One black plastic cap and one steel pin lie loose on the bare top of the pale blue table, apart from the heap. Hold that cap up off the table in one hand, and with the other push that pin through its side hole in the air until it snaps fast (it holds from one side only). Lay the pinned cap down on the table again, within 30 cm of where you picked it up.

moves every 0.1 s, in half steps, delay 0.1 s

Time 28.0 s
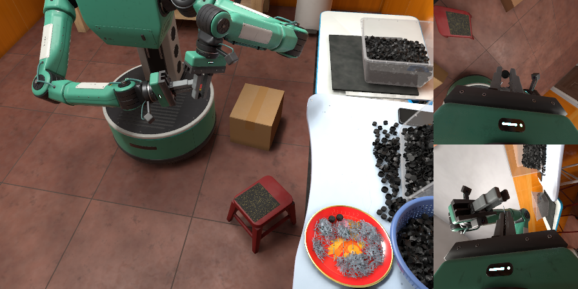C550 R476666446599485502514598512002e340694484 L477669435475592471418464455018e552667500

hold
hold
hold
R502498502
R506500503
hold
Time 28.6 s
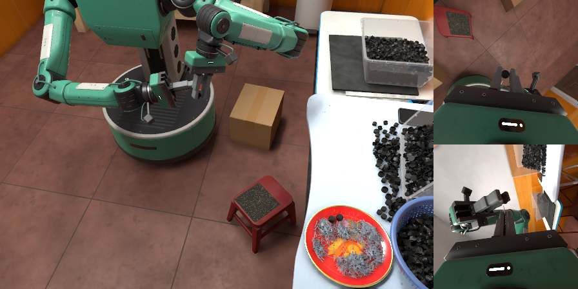C550 R477666445599485502514598512002e341694484 L477669435475592471418464455018e552667500

R502498500
hold
hold
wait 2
R498498500
hold
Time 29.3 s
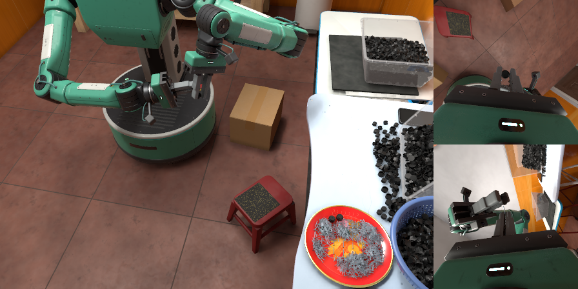C550 R477666445599485502514598512002e342694484 L477669435475592471418464455018e552667500

hold
R498498502
R498498500
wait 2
R500498502
hold
R498498500
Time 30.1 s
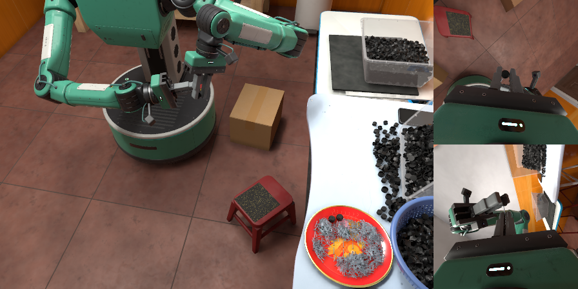C550 R477666444599485502514598512002e342694484 L477669435475592471418464455018e552667500

R498498500
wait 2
R498498500
hold
R500498502
hold
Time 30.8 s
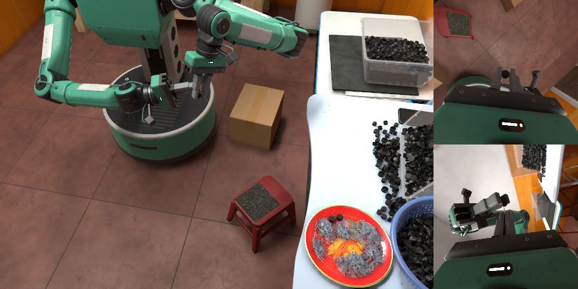C550 R477666444599485502514598512002e342694484 L477669435475592470418463455018e552667500

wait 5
R498498504
R497496506
hold
hold
R498498502
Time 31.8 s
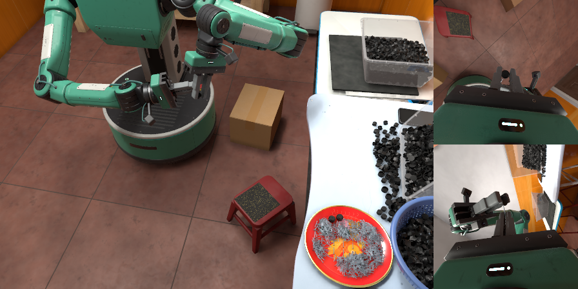C550 R477666444599485502514598512002e342694484 L477669435475592471418464455018e552667500

hold
R498498500
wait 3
R500498500
hold
hold
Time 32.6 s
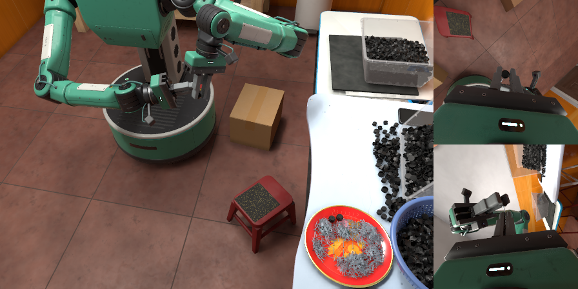C550 R477666444599485502514598511002e342694484 L477669435475592471418464455018e552667500

R498498500
hold
R498498502
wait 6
R500498504
hold
R500496504
hold
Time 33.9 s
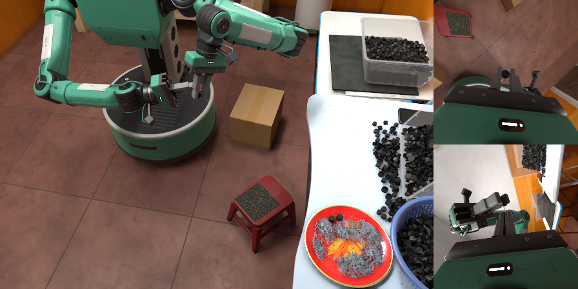C550 R477666444599485502514598512002e342694484 L477669435475592471418464455018e552667500

hold
hold
hold
R500498502
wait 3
R500498500
hold
R498498500
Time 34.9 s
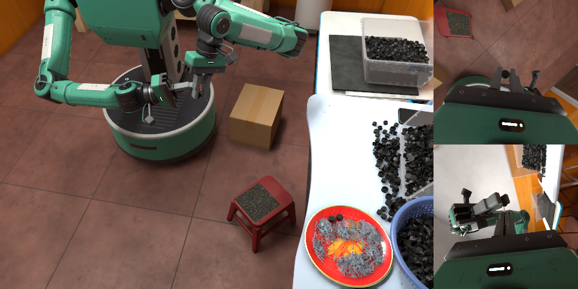C550 R477666444599485502514598512002e342694484 L477669435475592471418464455018e552667500

hold
R498498500
R498498502
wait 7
R498496502
hold
hold
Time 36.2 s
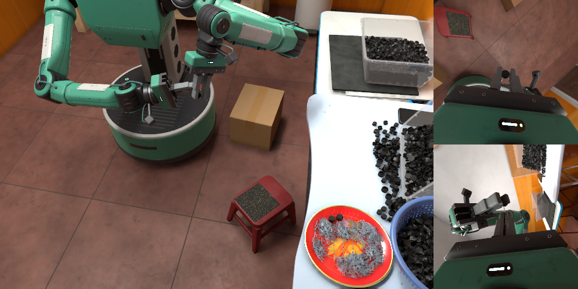C550 R477666444599485502514598512002e342694484 L477669435475592471418463455018e552667500

hold
hold
R500498502
hold
hold
R498500502
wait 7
R500496502
hold
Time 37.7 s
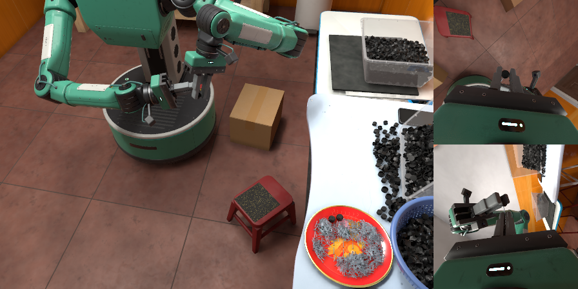C550 R477666444599485502514598512002e342694484 L477669435475592471418463455018e552667500

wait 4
R498498504
hold
R500498504
R500500504
hold
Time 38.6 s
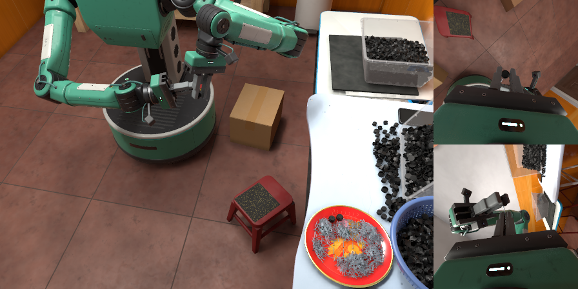C550 R477666444599485502514598512002e342694484 L477669435475592471418464455018e552667500

R498498500
hold
hold
hold
R498498500
hold
